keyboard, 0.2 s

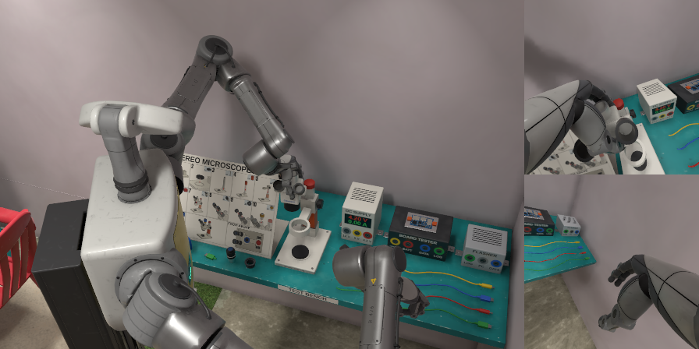R 240 1053 781, 0 100 0, 99 0 15, 69, tips 12 8 134, 26 94 136, 7 94 135, -11 44 71. L 32 1067 1273, 28 96 -2, -24 5 -97, 64, tips 12 -11 134, 26 -91 136, 6 -91 136, -12 -47 60. Base. Camera 1362, -4 62 78, 100 7 0

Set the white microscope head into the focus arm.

L> d10 f21 s15 e4 x15 thumb -1 0 0
